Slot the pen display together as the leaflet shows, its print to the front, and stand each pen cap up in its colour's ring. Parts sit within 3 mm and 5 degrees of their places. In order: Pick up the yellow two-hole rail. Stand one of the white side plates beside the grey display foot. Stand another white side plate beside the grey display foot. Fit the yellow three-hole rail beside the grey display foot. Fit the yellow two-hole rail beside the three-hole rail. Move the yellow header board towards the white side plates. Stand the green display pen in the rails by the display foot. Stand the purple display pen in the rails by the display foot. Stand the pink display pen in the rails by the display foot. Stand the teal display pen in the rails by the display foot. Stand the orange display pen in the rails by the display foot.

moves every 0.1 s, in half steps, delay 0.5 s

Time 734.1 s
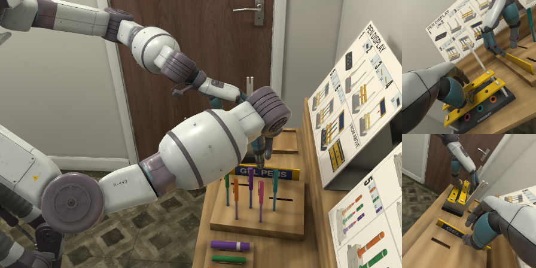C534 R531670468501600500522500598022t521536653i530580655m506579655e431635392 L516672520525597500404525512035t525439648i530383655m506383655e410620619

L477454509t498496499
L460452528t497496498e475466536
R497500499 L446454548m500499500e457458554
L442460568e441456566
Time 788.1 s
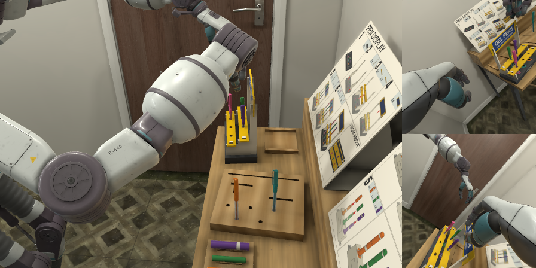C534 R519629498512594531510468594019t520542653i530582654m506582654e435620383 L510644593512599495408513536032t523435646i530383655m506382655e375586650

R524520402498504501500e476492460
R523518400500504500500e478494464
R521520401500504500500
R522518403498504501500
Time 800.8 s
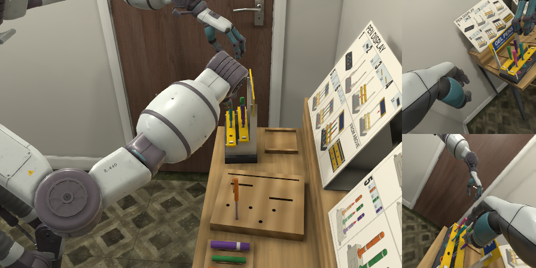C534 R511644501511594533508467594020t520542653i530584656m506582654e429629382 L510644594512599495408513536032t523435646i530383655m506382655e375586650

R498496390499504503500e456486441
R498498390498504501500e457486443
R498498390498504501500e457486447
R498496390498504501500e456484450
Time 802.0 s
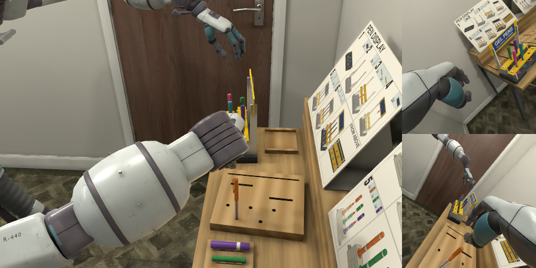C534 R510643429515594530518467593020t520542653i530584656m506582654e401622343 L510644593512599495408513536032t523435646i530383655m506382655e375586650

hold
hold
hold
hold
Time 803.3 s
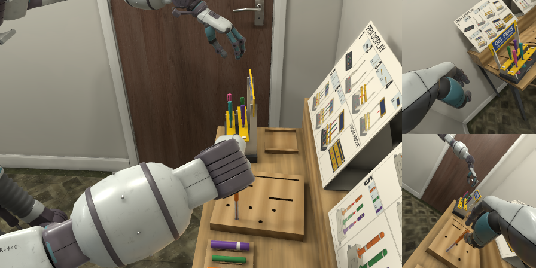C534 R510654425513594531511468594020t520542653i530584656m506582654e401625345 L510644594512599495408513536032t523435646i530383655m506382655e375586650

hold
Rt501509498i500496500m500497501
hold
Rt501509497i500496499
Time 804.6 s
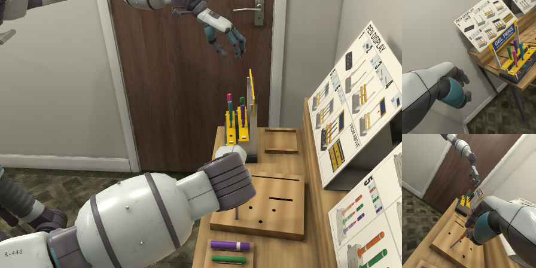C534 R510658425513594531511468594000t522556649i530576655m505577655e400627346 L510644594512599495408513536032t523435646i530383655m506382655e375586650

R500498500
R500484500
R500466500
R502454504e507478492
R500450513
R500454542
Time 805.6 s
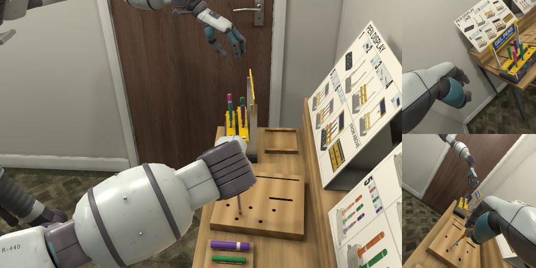C534 R510649426513594531511468594000t523556650i529574655m506575655e402623345 L510643593512599495408513536032t523435646i530383655m506382655e375586650

R500484602501498497500e540504543
R500486602501498497500e541506545
R500484602
R501486604500498500500
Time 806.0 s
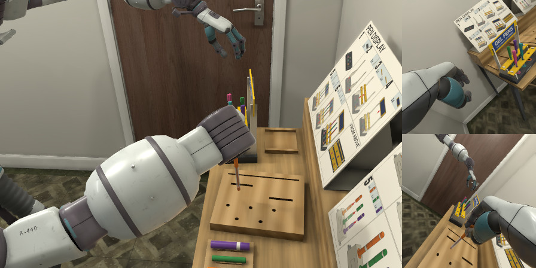C534 R511642448512594531510468594000t523556650i529574655m506575655e409623351 L510644594512599495408513536032t523435646i530383655m506382655e375586650

R503484603
R503486603502498499500
R502486601501498497500e541496558
R500494598501498497500e538494557
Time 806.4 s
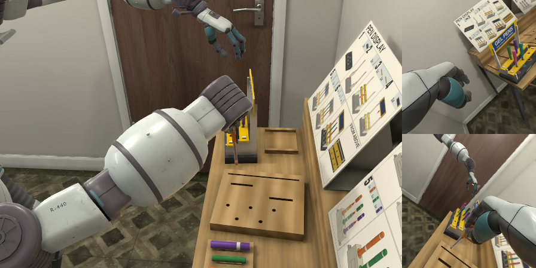C534 R510639467512594531508468594000t523556650i529574655m506575655e418624361 L510644593512599495408513536032t523435646i530383655m506382655e375586650

R500498589502498499500
R499520558
R501528526
R500522504
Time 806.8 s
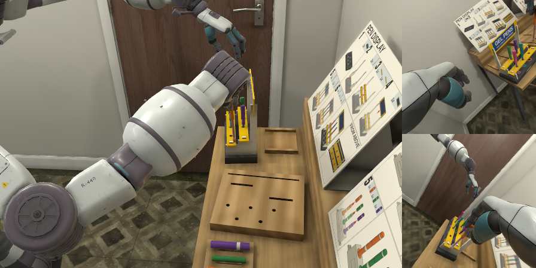C534 R511636493512594531506468595000t523556650i529574655m506575655e428625375 L510644594512599495408513536032t523435646i530383655m506382655e375586650

R499506498
R499500498499500498500
hold
hold
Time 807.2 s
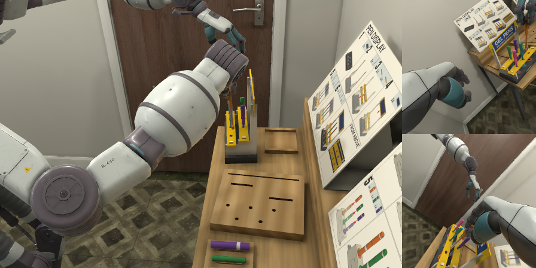C534 R511639504512594531506468595000t523556650i529574655m506575655e432626384 L510644594512599495408513536032t523435646i530383655m506382655e375586650

hold
hold
R501502502495500504500
R502502504490500507500
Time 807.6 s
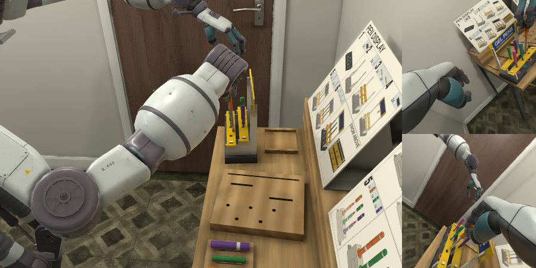C534 R511640503512594531505468595000t523556650i529574655m506575655e432626384 L510643593512599495408513536032t523435646i530383655m506382655e375586650

R503500505488500508500
R502502504488500508500
R501504502
R500502500
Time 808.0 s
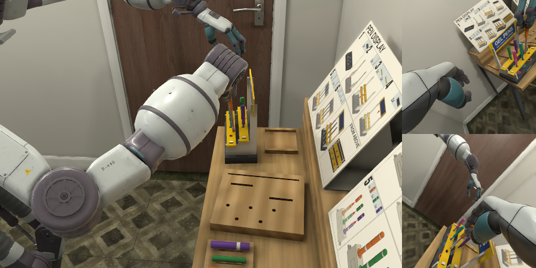C534 R511641504510595529506471595000t523556650i529574655m506575655e432626384 L510643593512599495408513536032t523435646i530383655m506382655e375586650

R500502500
hold
R500500500498500501500
hold
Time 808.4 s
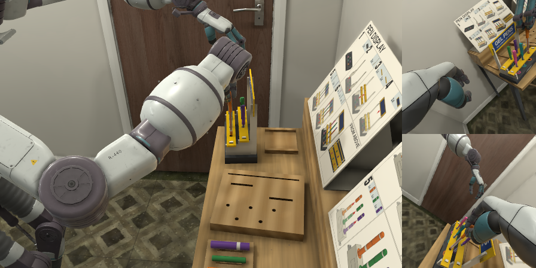C534 R511641504506597523507477597000t523556650i529574655m506575655e435622387 L510644594512599495408513536032t523435646i530383655m506382655e375586650

hold
hold
hold
R502504499500498500500
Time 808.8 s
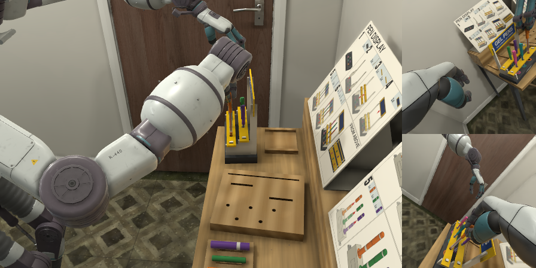C534 R511641504506597522507477597000t523556650i529574655m506575655e435622387 L510644593512599495408513536032t523435646i530383655m506382655e375586650

R504510498
R502510499
R498508501
hold
hold
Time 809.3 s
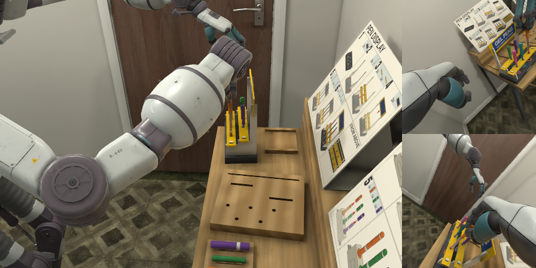C534 R511642504506597522507478597000t523556650i529574655m506575655e436622387 L510644593512599495408513536032t523435646i530383655m506382655e375586650

hold
hold
hold
R502522499
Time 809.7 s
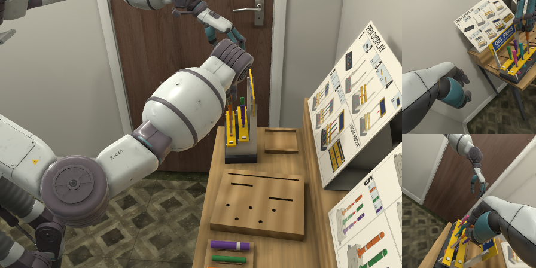C534 R511644504506597522506478597000t523556650i529574655m506575655e435623387 L510644594512599495408513536032t523435646i530383655m506382655e375586650

R501542497502502499500
R499548498
R499538498
R500532500
R498528501e497506499
R498516501
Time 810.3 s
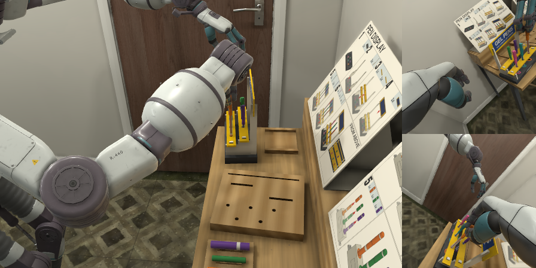C534 R511647504506597522506478597000t523556650i529574655m506575655e434625387 L510644594512599495408513536032t523435646i530383655m506382655e375586650

R502504499
hold
hold
hold
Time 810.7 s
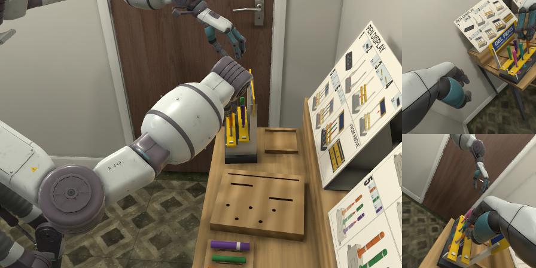C534 R511655504506597523507477597000t523556650i529574655m506575655e432629387 L510644593512599495408513536032t523435646i530383655m506382655e375586650

Rt499494501i500503500m500503500
Rt500494501
Rt500494502i499503500m501503500
Rt499493502i500503500m500503500
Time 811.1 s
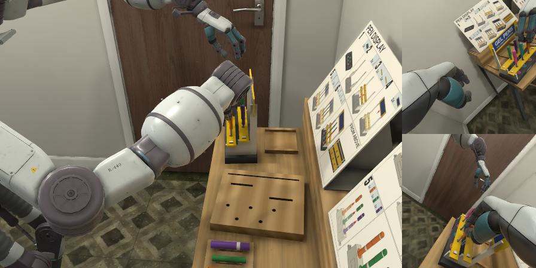C534 R511656504506597523507477597000t523556650i529574655m506575655e432629387 L510644593512599495408513536032t523435646i530383655m506382655e375586650

Rt498492502
Ri501503500m499503500
hold
Rt499498500i500502500m500502500
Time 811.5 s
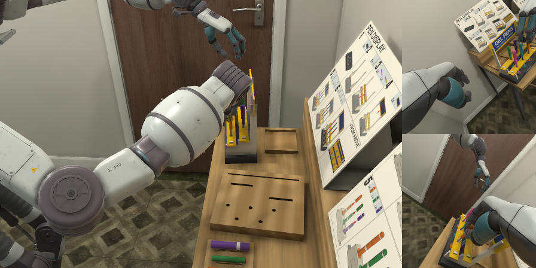C534 R511656504506597523507477597008t522549652i529578655m506578655e432629387 L510644594512599495408513536032t523435646i530383655m506382655e375586650

hold
Ri500501500
hold
hold
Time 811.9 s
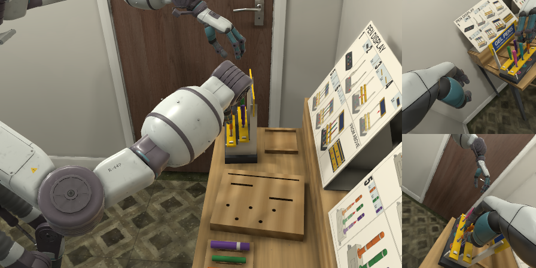C534 R511656504506597523507477597019t520542653i529581655m506582655e432629387 L510644594512599495408513536032t523435646i530383655m506382655e375586650

R498480501
R498458501
R500442500
R496436500
R482428495
R465430488
R444446480e488480457
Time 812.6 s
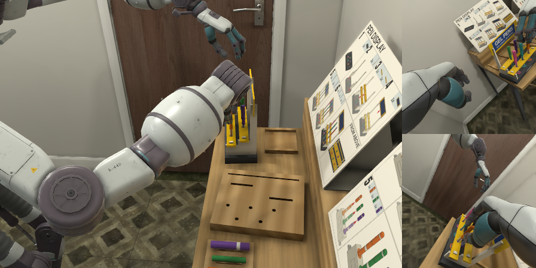C534 R511653504507597523507477597020t520542653i530582655m506582655e433627387 L510644593512599495408513536032t523435646i530383655m506382655e375586650

R425466474
R418480473
R423486475
R440490482499498503500
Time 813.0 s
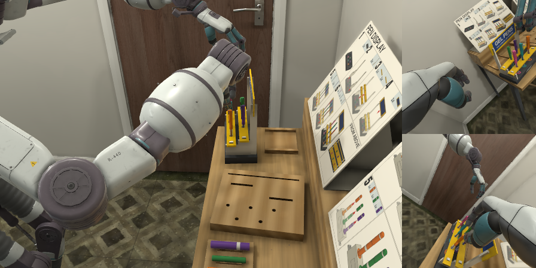C534 R508639503507597523507477597020t520542653i530582655m506582655e434622384 L510644594512599495408513536032t523435646i530383655m506382655e375586650

R459496489
R480498494
hold
hold
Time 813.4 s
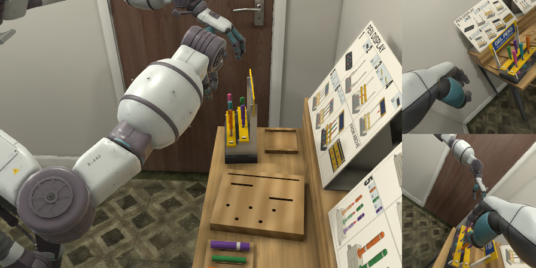C534 R493631497508597523507477597020t520542653i530582655m506582655e428621372 L510644593512599495408513536032t523435646i530383655m506382655e375586650

hold
hold
hold
hold
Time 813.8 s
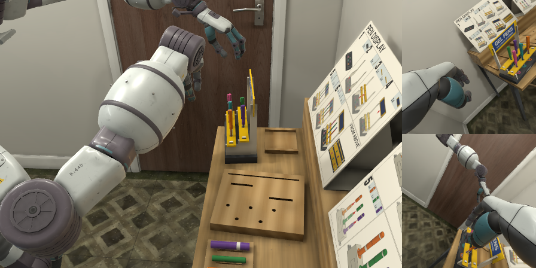C534 R485630495507597522507477597020t520542653i530582655m506582655e426621369 L510644594512599495408513536032t523435646i530383655m506382655e375586650

hold
hold
hold
hold
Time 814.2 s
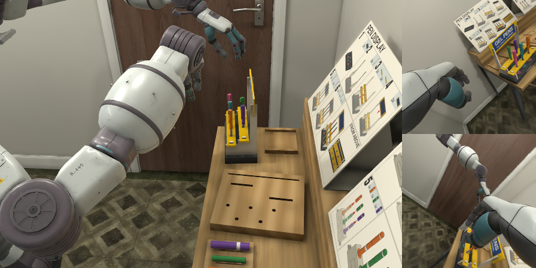C534 R485630495506597522507477597020t520542653i530582655m506582655e426621369 L510644594512599495408513536032t523435646i530383655m506382655e375586650

hold
hold
hold
hold
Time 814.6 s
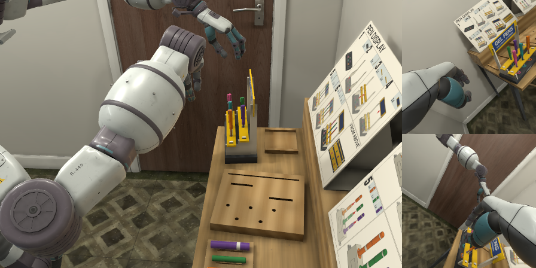C534 R485630495506597522507477597020t520542653i530582655m506582655e426621369 L510644594512599495408513536032t523435646i530383655m506382655e375586650

hold
hold
hold
hold
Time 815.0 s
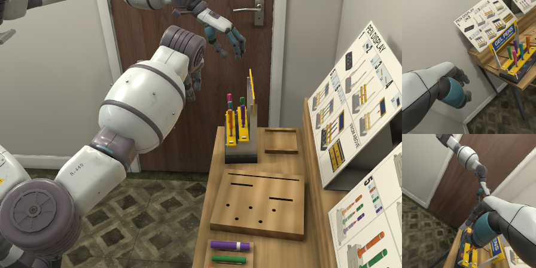C534 R485630495506597522507477597020t520542653i530582655m506582655e426621369 L510644594512599495408513536032t523435646i530383655m506382655e375586650

done
